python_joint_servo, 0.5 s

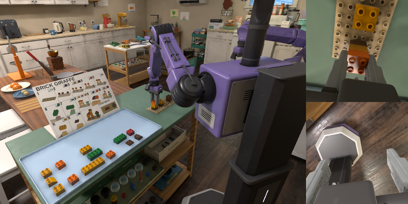R joints 155 70 51 129 79 119 -167, 354 -260 290, 0 0 -100, 0 -100 0, 94. L joints 130 1 8 91 2 -47 -36, 543 203 61, 0 0 -100, -87 -50 0, 31. Torso joints 687. Base. Camera -465 564 618, 84 -29 -46, -34 -94 -2
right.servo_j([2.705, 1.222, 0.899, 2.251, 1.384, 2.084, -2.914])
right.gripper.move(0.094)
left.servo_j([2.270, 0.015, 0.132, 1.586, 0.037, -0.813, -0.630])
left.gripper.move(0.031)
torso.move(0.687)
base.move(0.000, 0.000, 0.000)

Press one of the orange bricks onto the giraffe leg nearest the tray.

left.servo_j([2.272, 0.014, 0.132, 1.589, 0.037, -0.811, -0.630])
left.gripper.move(0.049)
